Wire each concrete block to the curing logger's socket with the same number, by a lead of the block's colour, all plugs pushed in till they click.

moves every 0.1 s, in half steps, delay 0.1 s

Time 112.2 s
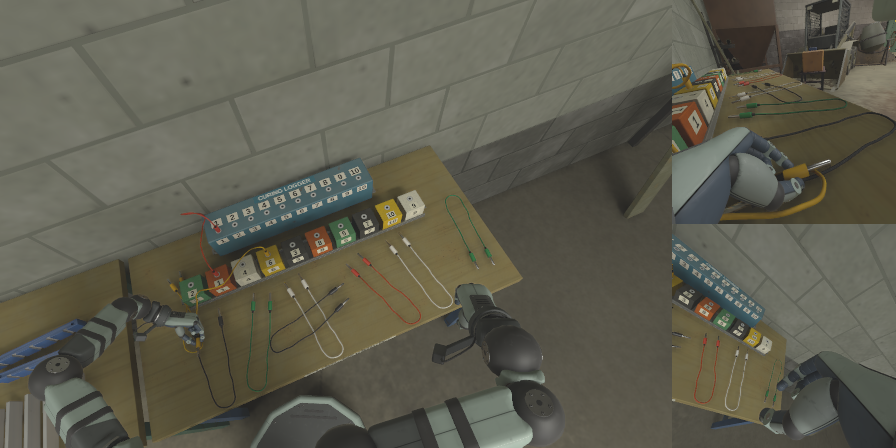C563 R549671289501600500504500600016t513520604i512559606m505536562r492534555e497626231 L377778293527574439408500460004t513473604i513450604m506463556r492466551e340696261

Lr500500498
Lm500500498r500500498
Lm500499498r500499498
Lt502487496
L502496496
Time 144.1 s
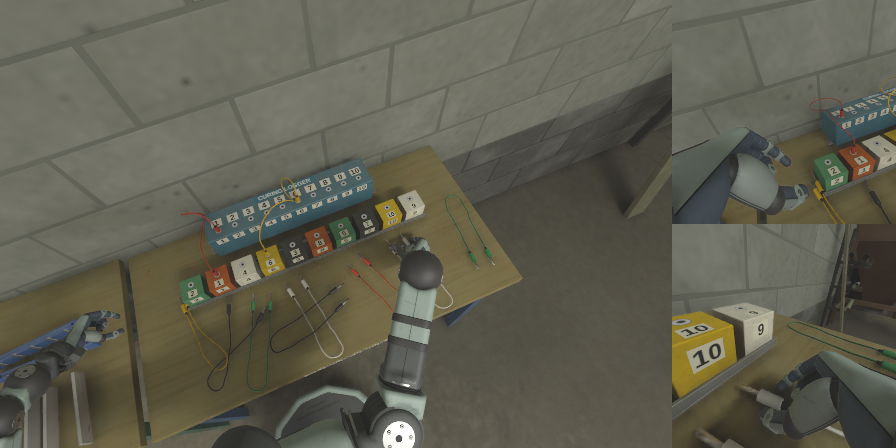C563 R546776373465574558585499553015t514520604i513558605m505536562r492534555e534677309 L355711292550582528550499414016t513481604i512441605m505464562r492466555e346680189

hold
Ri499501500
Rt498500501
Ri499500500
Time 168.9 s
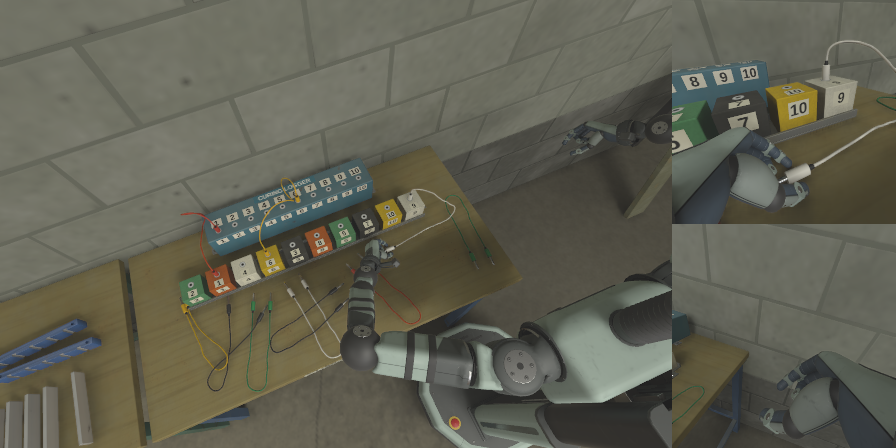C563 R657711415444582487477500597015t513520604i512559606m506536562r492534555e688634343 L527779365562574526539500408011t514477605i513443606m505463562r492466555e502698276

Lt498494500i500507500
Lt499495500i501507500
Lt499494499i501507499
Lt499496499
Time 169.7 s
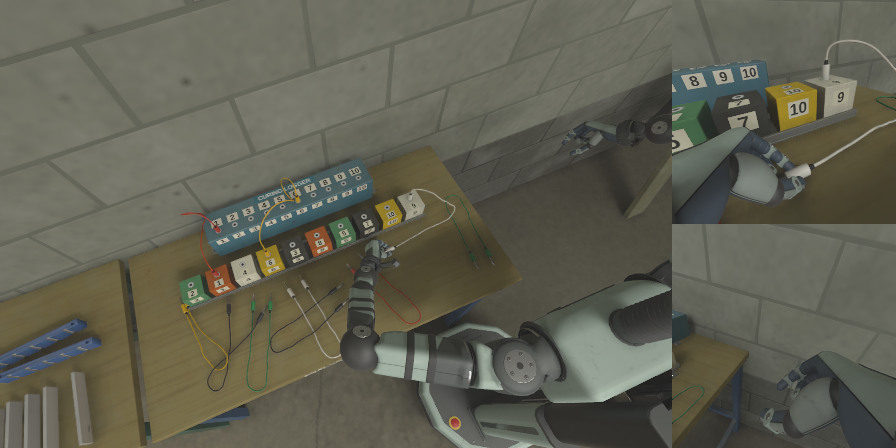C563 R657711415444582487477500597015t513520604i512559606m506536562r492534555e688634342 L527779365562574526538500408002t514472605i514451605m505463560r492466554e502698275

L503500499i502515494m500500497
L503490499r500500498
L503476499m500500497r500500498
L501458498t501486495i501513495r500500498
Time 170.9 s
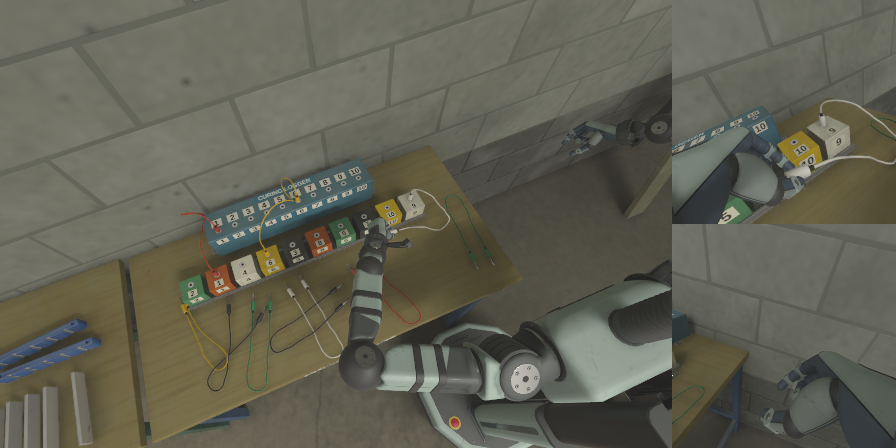C563 R657711415444582487477500597015t513520604i512559606m506536562r492534555e688634342 L526741367542588521530508405003t514472605i513450606m505462554r492465548e503681265

L495388517499510530500e515444521
L494390521498510532500m500500501
L492392525498510532500
L492392525499510530500
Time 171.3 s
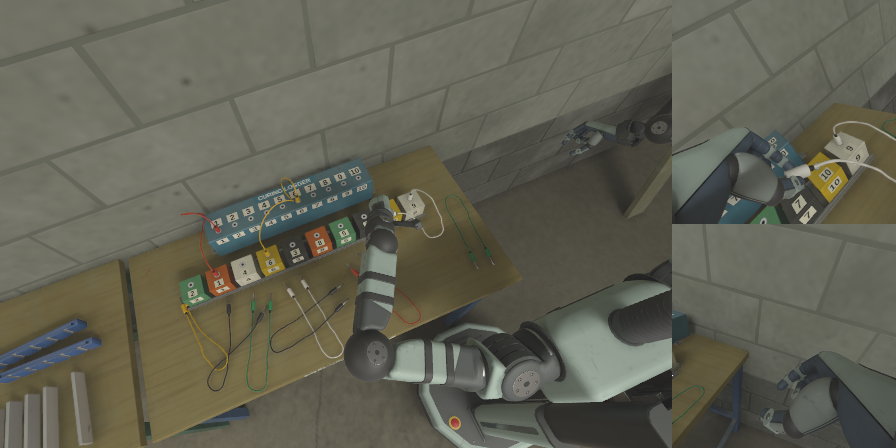C563 R657711415444582487477500597015t513520604i512559606m506536562r492534555e688634342 L524718372523596517520512403003t514472605i513450606m505462554r492464548e507668270

L491392527499510530500
L491394527499508530500
L491392527501508530500
L489394528501510530500
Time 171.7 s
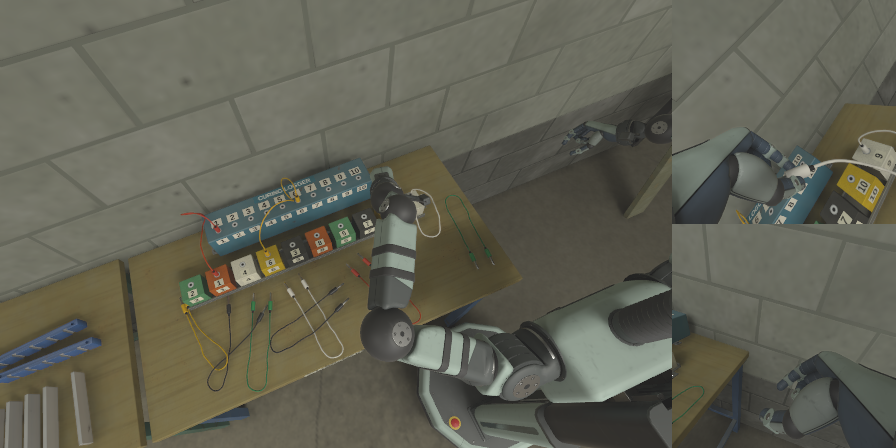C563 R657711415444582487477500597015t513520604i512559606m506536562r492534555e688634342 L521693378501599515509515402003t514472605i513450606m505462554r492464548e516653277

L487398531499510530500i502509497
L482402538499510530500t501490497i502510497m500500499r500500499
L478412549498508532500t501488496i502512496
L467444564500508532500t501487495i501513495
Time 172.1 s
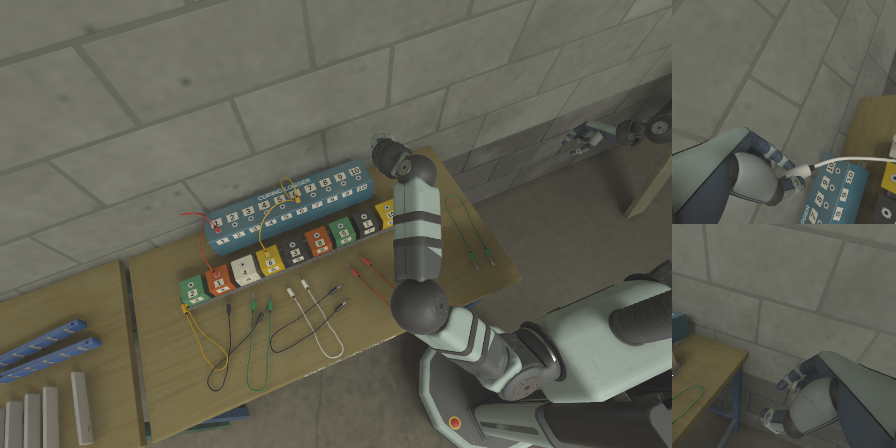C563 R657711415444582487477500597015t513520604i512559606m506536562r492534555e688634342 L516675386483597514500515401003t514472605i514450606m506462554r492464548e530642287

L460478577501510530500t502485495i502514495m500500499
L455526572501510530500t502484494i503516494
L455564564501510530500i503515494
L457586547501508530500e483544543
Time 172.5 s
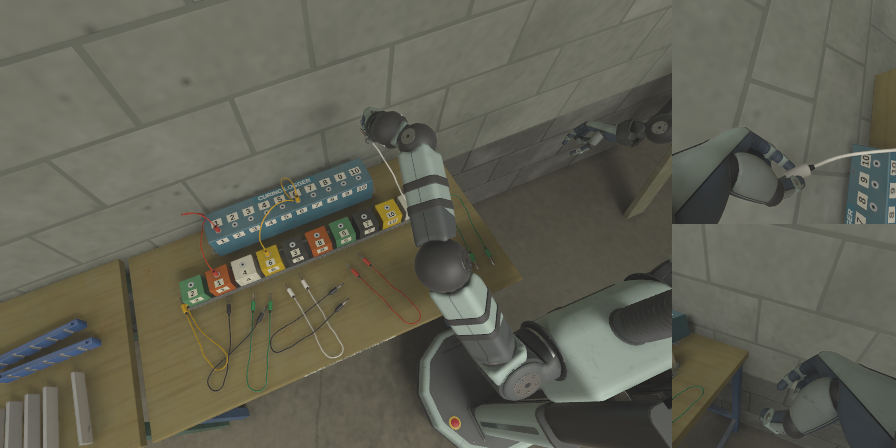C563 R657711416444582487477500597015t513520604i512559606m506536562r492534555e688634342 L507678402463591516489512401002t514471604i514450606m506462553r492464547e537645302

L461594536501508530500
L466598529501510530500t502487496i501513495
L469600528501510530500t501491498i500509497r500499499
L473602528499510530500t501493498i500507498
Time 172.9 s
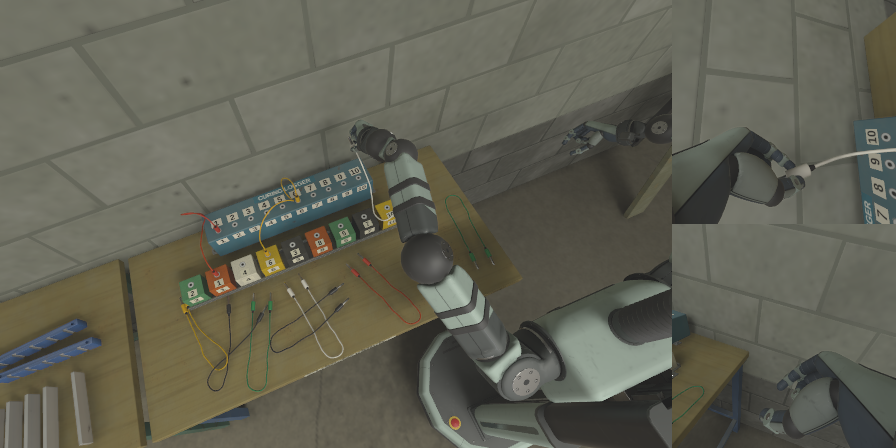C563 R657711415444582487477500597015t513520604i512559606m506536562r492534555e688633342 L499699409445581518480508402003t514472605i514451606m506462553r492464547e532654308

L474604526499510530500t501491498i501508498m500500501r499500500
L478606521501510530500t501492498i501507498r500501501
L481604516501508529500
L485596509500506522500i501508497e492556529
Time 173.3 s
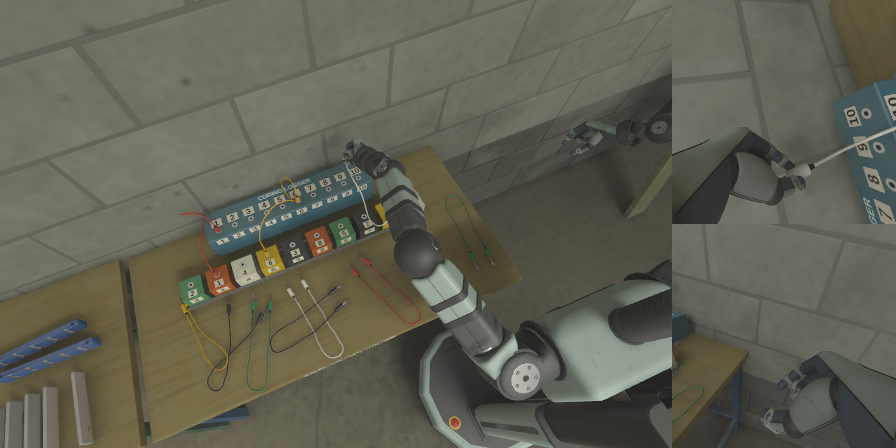C563 R657711415444582487477500597015t513520604i512559606m506536562r492534555e688633342 L494721415430568522472502404003t514472605i513450606m506462554r491464548e531663314

L491586507499504513500e494556526
L495566502
L500548500501500503500
L501524498
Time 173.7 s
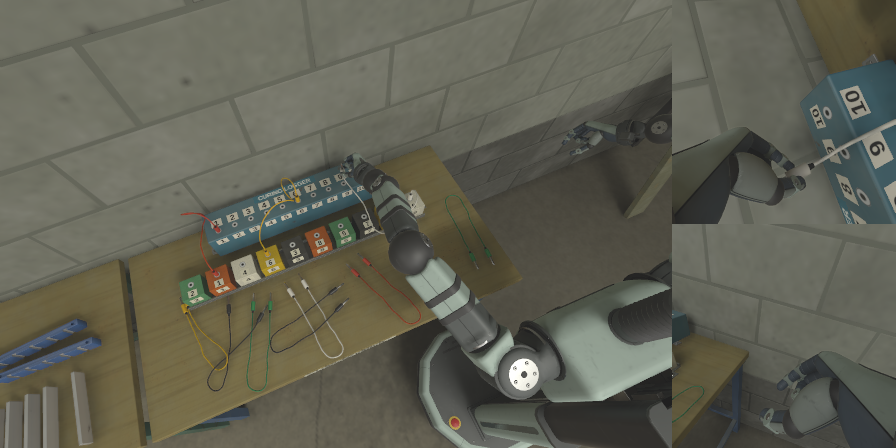C563 R657711415444582487477500597015t513520604i512559606m506536562r492534555e688633342 L492737416426563523470500405003t514472605i513450606m506462554r492464548e529672318

hold
hold
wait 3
L500498496
hold
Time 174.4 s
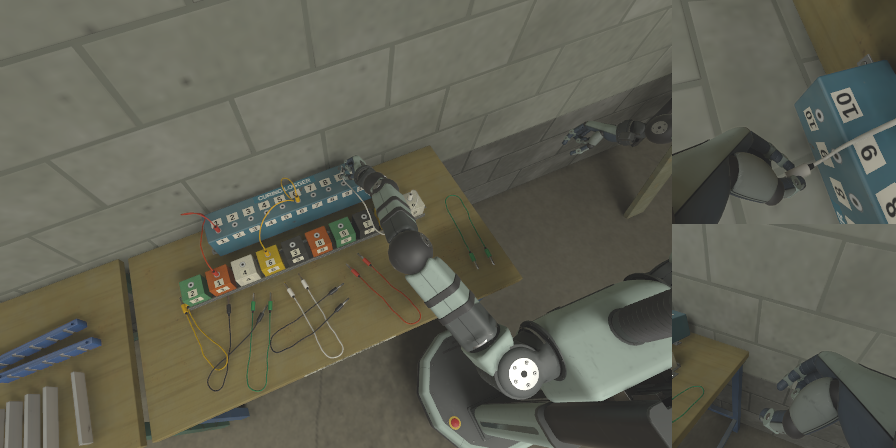C563 R657711415444582487477500597015t513520604i512559606m506536562r492534555e688633342 L492737416426563523470500405003t514472605i513450606m506462554r492464548e529672318

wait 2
L502502496497500501500
L502506494496500505500
L502512494
L502514496
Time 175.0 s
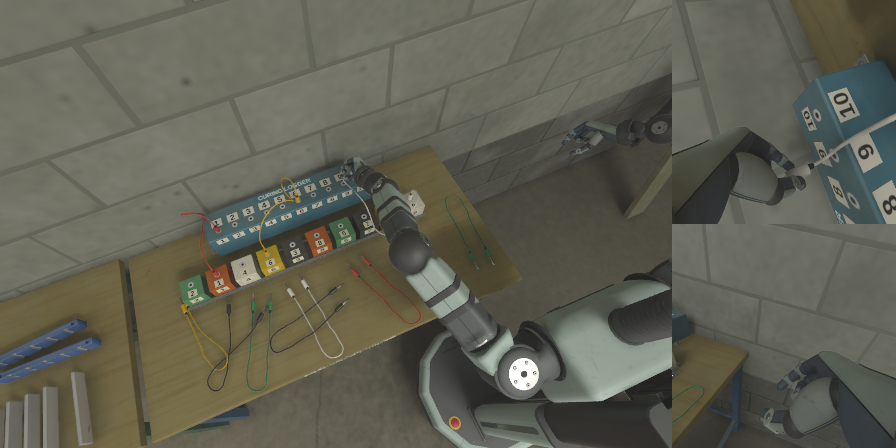C563 R657711415444582487477500597015t513520604i512559606m506536562r492534555e688633342 L492738415425562522470498405003t514472605i513450606m506462554r492464548e530673319

L501512498
L501508498
L502506496498500499500
L500502496
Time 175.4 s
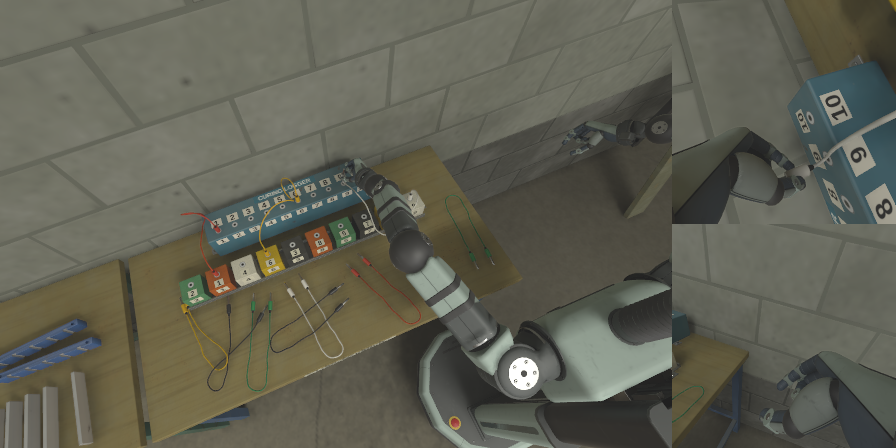C563 R657711415444582487477500597015t513520604i512559606m506536562r492534555e688633342 L493740416425562522470498405003t514472605i513450606m506462554r492464548e530674319

hold
hold
L501492498
L501486498
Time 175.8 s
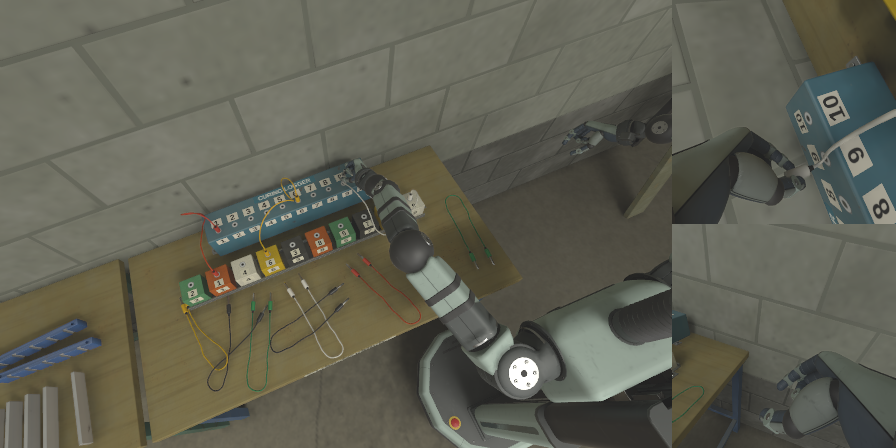C563 R657711415444582487477500597015t513520604i512559606m506536562r492534555e688634342 L493740415425562522470497405003t514472605i513450606m506462554r492464548e530674319

L501482498
L499482497
L500488496
L500494496
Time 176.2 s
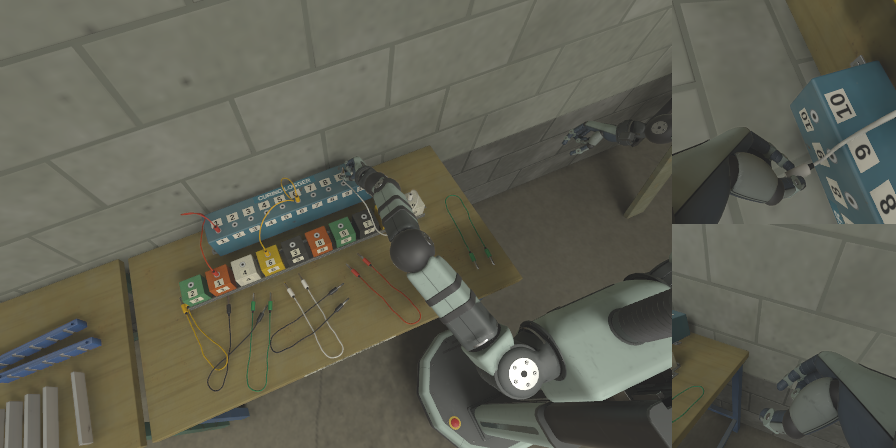C563 R657711415444582487477500597015t513520604i512559606m506536562r492534555e688633342 L493737416425562522470497405003t514472605i513450606m506462554r492464548e530672319

hold
L501498498
hold
hold
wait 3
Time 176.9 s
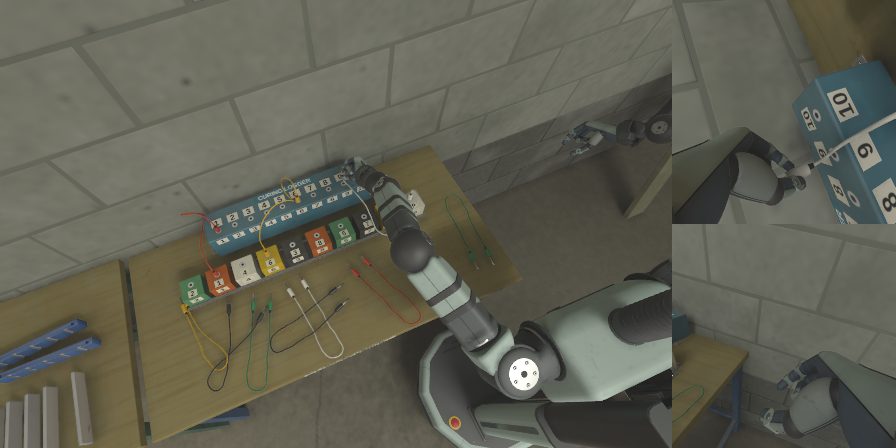C563 R657711415444582487477500597015t513520604i512559606m506536562r492534555e688633342 L493737415425562522470497405003t514472605i513450606m506462554r492464548e530672319

L501502498
L501508498
L501512498
L499512497
L499510497
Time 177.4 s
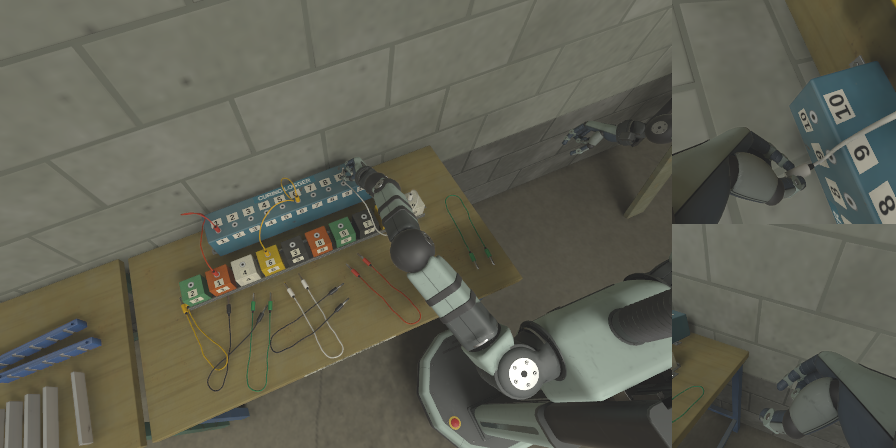C563 R657711415444582487477500597015t513520604i512559606m506536562r492534555e688633342 L493739416425562522470497405003t514472605i513450606m506462554r492464548e530673319

L501508498
hold
hold
hold
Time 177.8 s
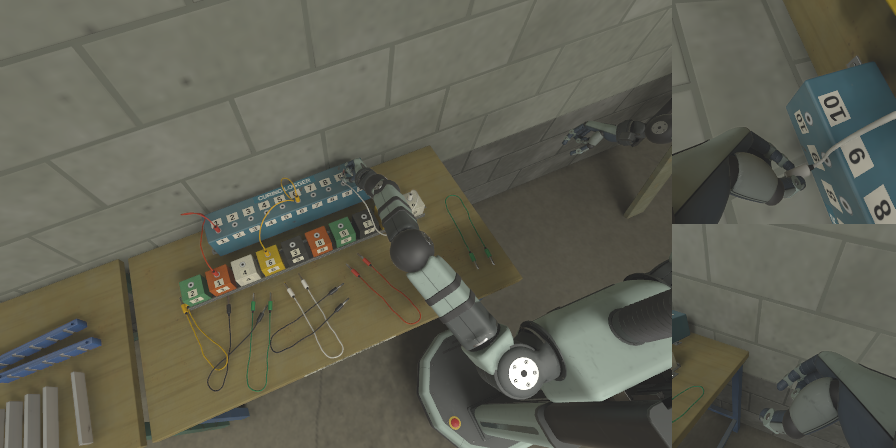C563 R657711415444582487477500597015t513520604i512559606m506536562r492534555e688633342 L493740416425562522470497405003t514472605i513450606m506462554r492464548e530674320

hold
hold
L500502496
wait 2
Lt501491497
Lt501492497i501507498
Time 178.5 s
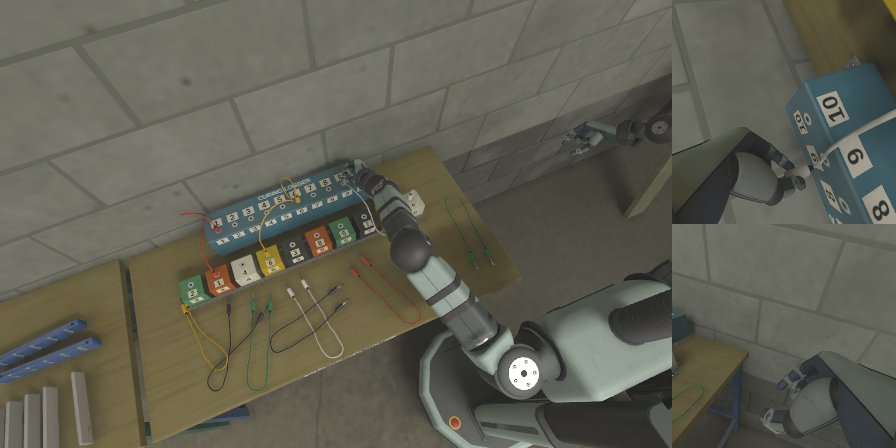C563 R657711415444582487477500597015t513520604i512559606m506536562r492534555e688634342 L493741416425562522470497405003t514472605i513450606m506462554r492464548e530674320

L499498497
L499492497
L499486497
L499482497
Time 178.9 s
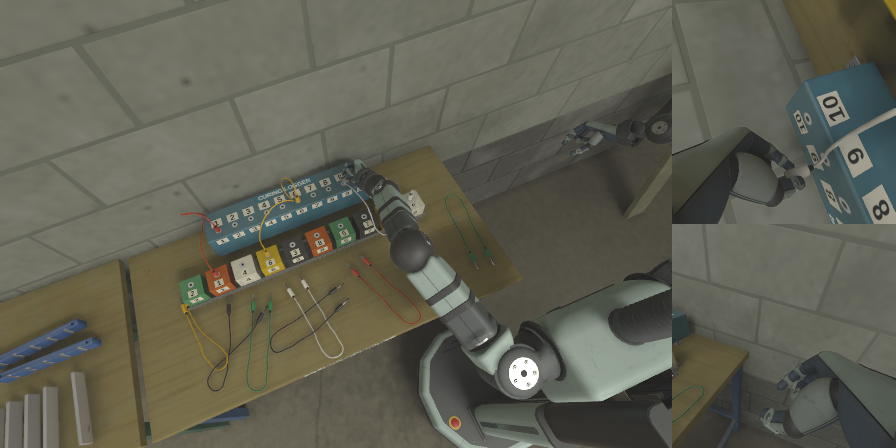C563 R657711415444582487477500597015t513520604i512559606m506536562r492534555e688634342 L493740416425562522470497405003t514471604i513450606m506462554r492464548e530673319

L501482498
L502486496
hold
hold
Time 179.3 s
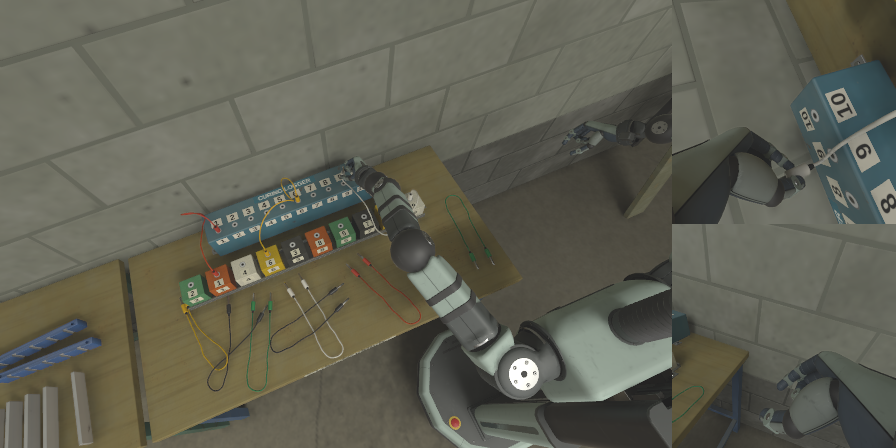C563 R657711415444582487477500597015t513520604i512559606m506536562r492534555e688633342 L493737415425562522470497405003t514471604i513450606m506462554r492464548e530672319

hold
L498502499496500494500
L498504499491500490500
L498504499493500491500
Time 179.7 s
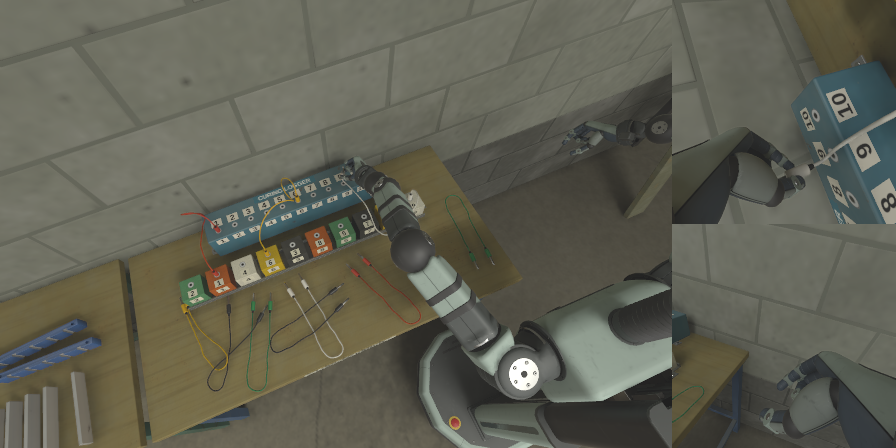C563 R657711415444582487477500597015t513520604i512559606m506536562r492534555e688633342 L492738416427565520470496405003t514471604i513450606m506462554r492464548e531673320

L499504497
L499506497
L499508497
L502508496
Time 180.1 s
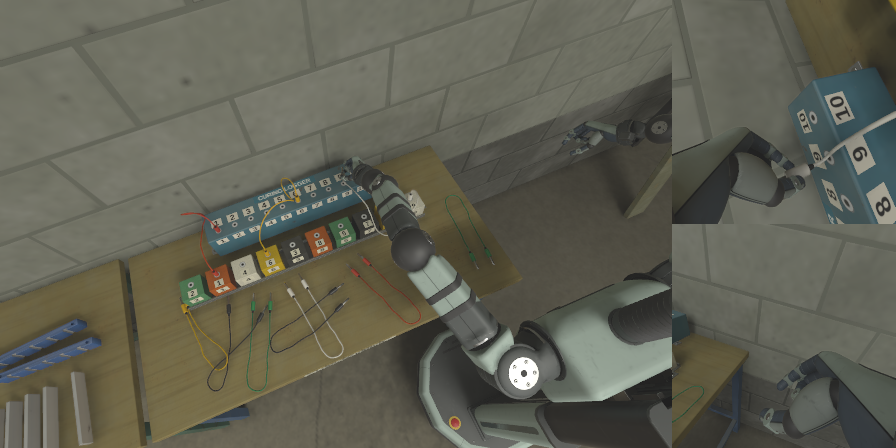C563 R657711415444582487477500597015t513520604i512559606m506536562r492534555e688633342 L492739416429567519470495405003t514471604i513450606m506462554r492464548e531674320

L502506496
L502504496
hold
hold
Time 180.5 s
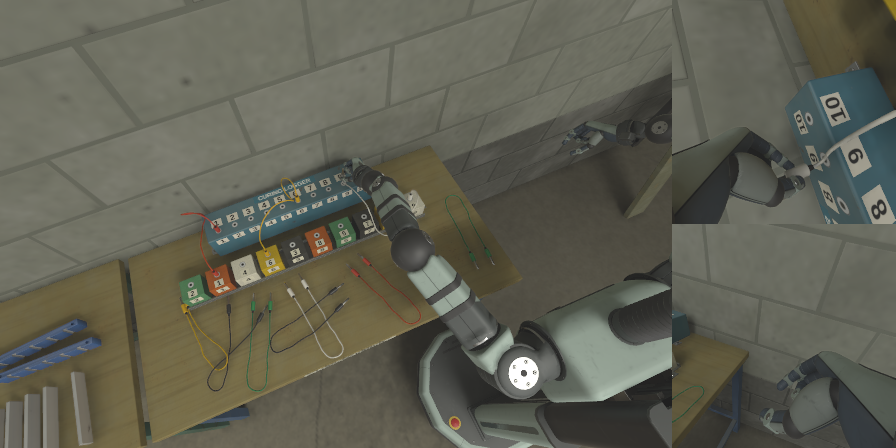C563 R657711415444582487477500597015t513520604i512559606m506536562r492534555e688633342 L492740416428567519470495405003t514471604i513450606m506462554r492464548e531674320

hold
L501502498t501491498i502510497
L501504498501502503500
L501508498m500500499
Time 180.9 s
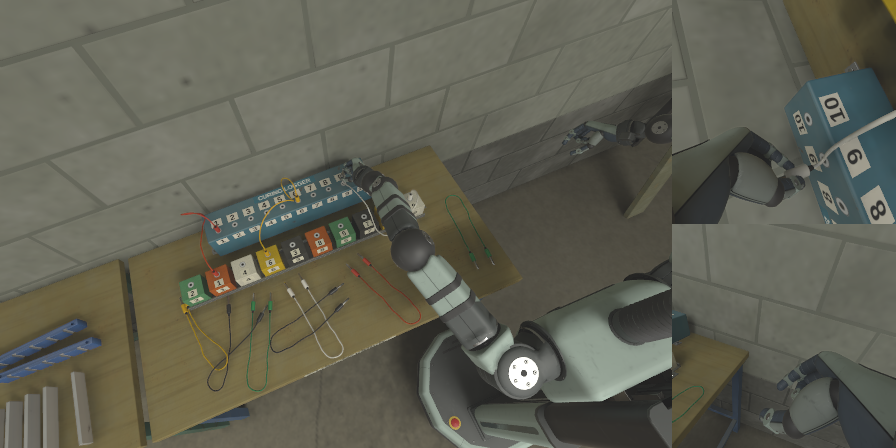C563 R657711415444582487477500597015t513520604i512559606m506536562r492534555e688633342 L492741416428566520469495405003t514472605i514450606m506462554r492464548e531674320

L500512496500500500500t501489496i501511496r500499499
L500514496t502487496i502513496
L499516497t502485495i502515495
L499516497t503484494i503517493
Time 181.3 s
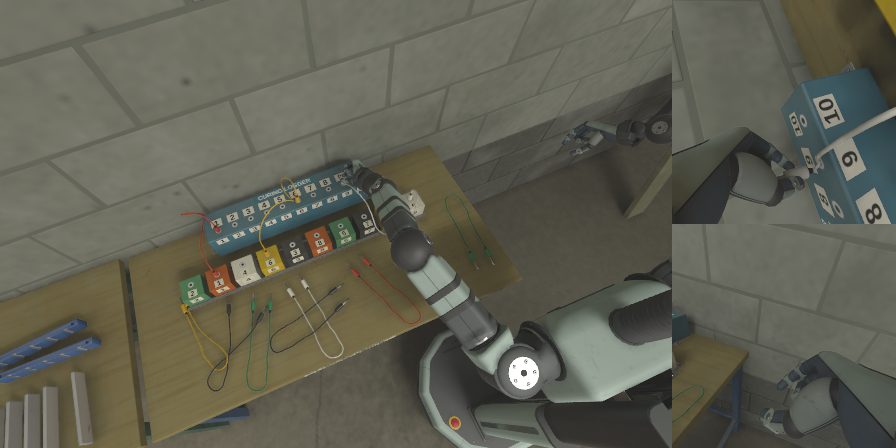C563 R657711415444582487477500597015t513520604i512559606m506536562r492534555e688634342 L492743416428566520470495405002t512471604i513450606m506462553r492463547e531676321

L500518496t504482493i503518492
L500518496t505480492i504520491
L500518496t505479492
L502516496
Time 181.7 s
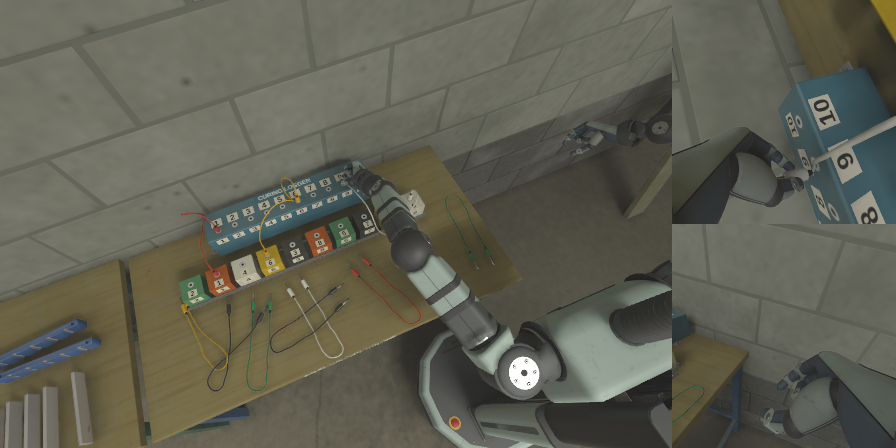C563 R657711415444582487477500597015t513520604i512559606m506536562r492534555e688634342 L492744416428566520470495405002t512472604i513451605m506462553r492463547e531677321

L502514496t506479492i504518492
hold
hold
L500506496t506484494i503513495
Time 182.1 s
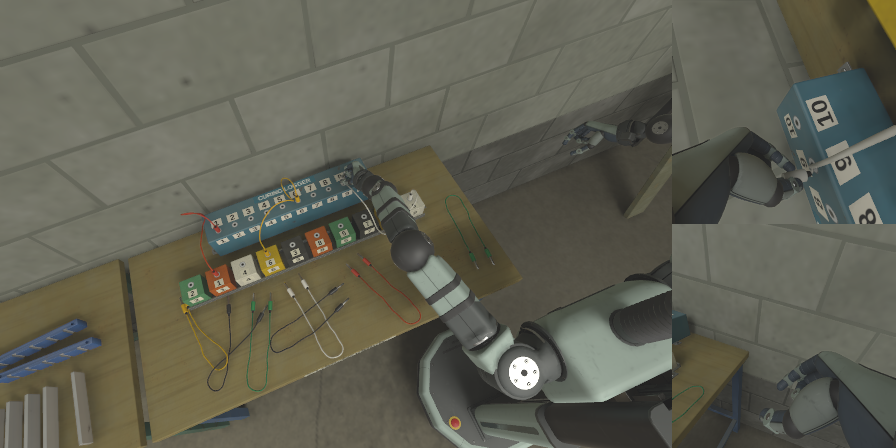C563 R657711415444582487477500597015t513520604i512559606m506536562r492534555e688634342 L492745416428566520470495405002t511471604i513452605m506462553r492463547e531677321

L500502496t502494499i501505499
L500502496t500501500i500499500
hold
L499498497t500505500i499495500m500501502r500501502
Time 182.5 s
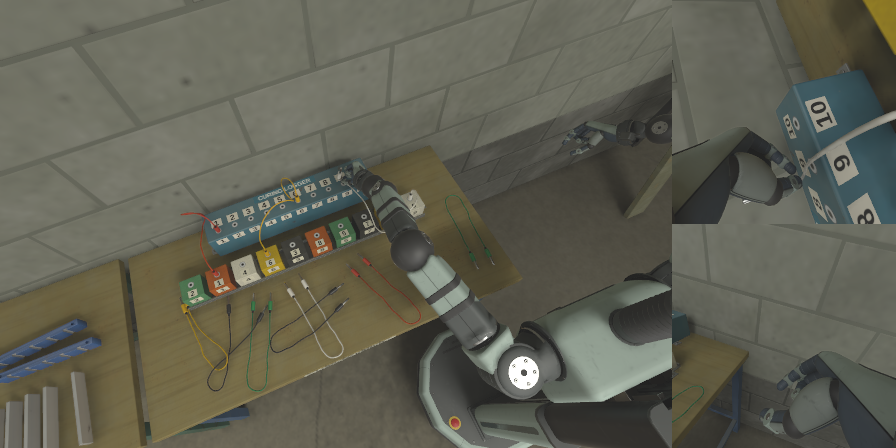C563 R657711416444582487477500597015t513520604i512559606m506536562r492534555e688634342 L492745416428567519470495405000t511470604i514453605m506462553r492463547e531677321

L500490496t501507500i499492500m500502503r500501504
L500476496507500499500t501509500i499490500m500502505r500501504e489498491
L500466496510500496500t501507500m500500506r500501505
L498474495508500497500r500501504
